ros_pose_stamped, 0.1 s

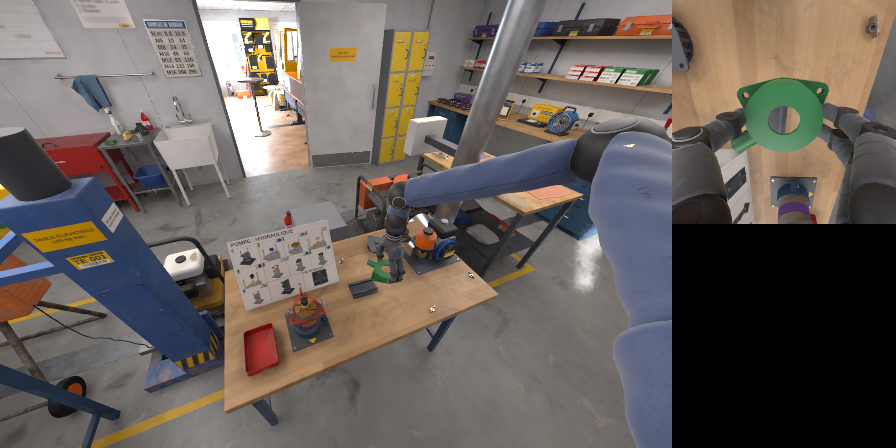R 751 -205 145, 0 0 -100, -94 -34 0, 91, tips 0 -58 177, 15 56 178, -15 55 178. Base. Camera 144 -6 883, 77 1 -64, 2 -100 0
pose: {position: {x: 0.7514, y: -0.2045, z: 0.1455}, orientation: {x: 0.819, y: -0.573, z: 0.002, w: 0.001}}
gripper: {position: 0.0907}
thumb: {thumb_x: 0.0000, thumb_y: -0.0580, thumb_z: 0.1768}
index: {index_x: 0.0152, index_y: 0.0558, index_z: 0.1782}
middle: {middle_x: -0.0152, middle_y: 0.0547, middle_z: 0.1781}
base: {forward: 0.0000, left: 0.0000, turn_left: 0.000}

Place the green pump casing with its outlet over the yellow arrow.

pose: {position: {x: 0.7269, y: -0.1659, z: 0.1709}, orientation: {x: 0.903, y: -0.430, z: -0.002, w: 0.003}}
gripper: {position: 0.0761}
thumb: {thumb_x: 0.0000, thumb_y: -0.0363, thumb_z: 0.1749}
index: {index_x: 0.0152, index_y: 0.0380, index_z: 0.1772}
middle: {middle_x: -0.0152, middle_y: 0.0387, middle_z: 0.1771}
